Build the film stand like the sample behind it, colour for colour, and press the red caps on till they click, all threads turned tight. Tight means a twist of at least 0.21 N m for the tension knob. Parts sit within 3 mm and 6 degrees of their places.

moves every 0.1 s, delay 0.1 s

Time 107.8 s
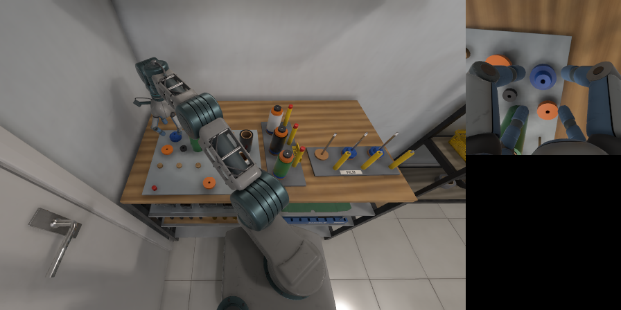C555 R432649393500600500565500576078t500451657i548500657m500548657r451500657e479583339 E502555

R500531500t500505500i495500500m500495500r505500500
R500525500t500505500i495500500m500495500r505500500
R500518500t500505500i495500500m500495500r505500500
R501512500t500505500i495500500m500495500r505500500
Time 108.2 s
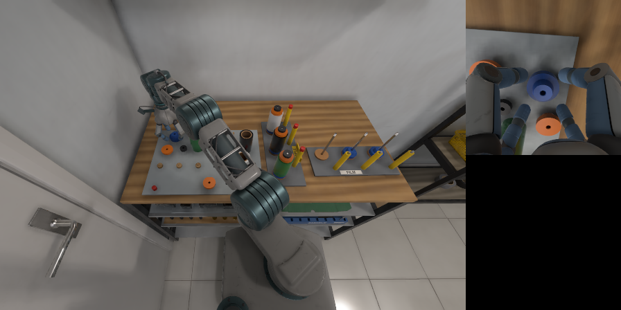C555 R432661393500600500565500576067t500457657i543500658m500543657r457500658e478585340 E502555

R501506500t500505500i495500500m500495500r505500500
R500503500t500505500i495500500m500495500r505500500
Rt500505500i495500500m500495500r505500500
R500500500t500505500i495500500m500495500r505500500
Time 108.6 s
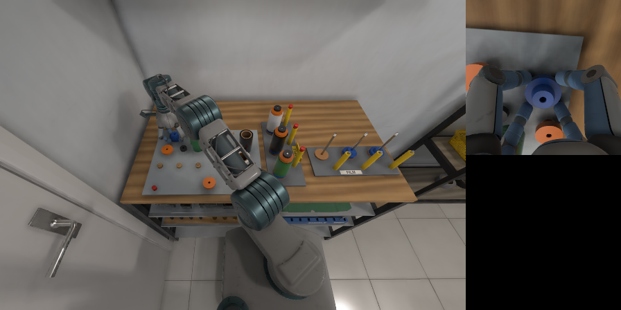C555 R432664393500600500565500576055t500463657i537500657m500537657r462500657e478586340 E502555

Rt500501500i499500500m500498500r502500500
Rt500505498i492500497m500491497r508500497
Rt500510496i485500494m500484494r515500494
R500496500t500512495i481500492m500480492r519500492
R500489500i482500493m500481493r518500493
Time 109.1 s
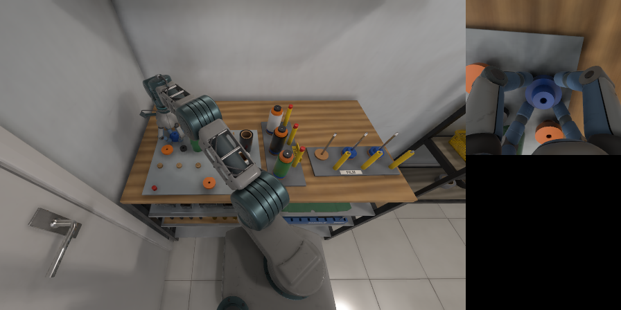C555 R432664393500600500565500576051t500466657i535500657m500535657r465500657e478586340 E502555

R501478500
R503467500
R508457499500499500500
R515452497
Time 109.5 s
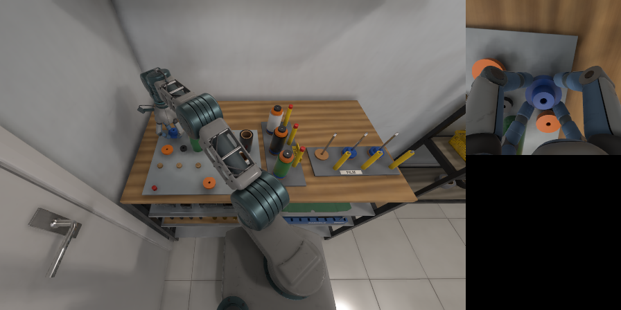C555 R432656393500600500564500576050t500466657i534500657m500535657r466500657e479583339 E502555

R526454496500498500500
R536460495500496499500
R545469493499495499500
R550479491499495500500
